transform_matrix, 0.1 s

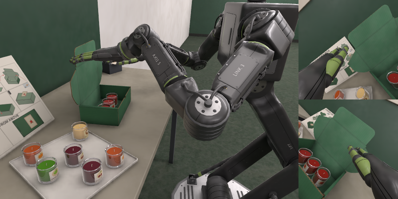R 536 -138 919, 43 20 -88, 81 34 47, 30, tips 56 104 75, 27 143 97, 4 153 102, -17 145 98, -40 123 85. L 540 178 1011, 36 -10 -93, -92 16 -37, 30, tips 56 -104 75, 27 -144 97, 4 -153 102, -17 -145 98, -39 -123 85. Base. Camera 293 870 1257, 10 -90 -42, -99 -12 2
right matrix: -0.393 0.812 0.431 0.536 0.919 0.340 0.197 -0.138 0.014 0.474 -0.881 0.919; gripper: 0.030; thumb: 0.056 0.104 0.075; index: 0.027 0.143 0.097; middle: 0.004 0.153 0.102; ring: -0.017 0.145 0.098; little: -0.040 0.123 0.085
left matrix: -0.181 -0.916 0.357 0.540 -0.983 0.156 -0.097 0.178 0.033 -0.369 -0.929 1.011; gripper: 0.030; thumb: 0.056 -0.104 0.075; index: 0.027 -0.144 0.097; middle: 0.004 -0.153 0.102; ring: -0.017 -0.145 0.098; little: -0.039 -0.123 0.085
base: 0.000 0.000 0.000

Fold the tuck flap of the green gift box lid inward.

right matrix: -0.441 0.770 0.460 0.542 0.897 0.372 0.238 -0.084 0.013 0.518 -0.855 0.917; ring: -0.017 0.145 0.097
left matrix: -0.215 -0.914 0.345 0.564 -0.976 0.187 -0.113 0.131 0.038 -0.361 -0.932 1.043; gripper: 0.029; thumb: 0.055 -0.104 0.075; index: 0.026 -0.143 0.097; ring: -0.017 -0.144 0.098
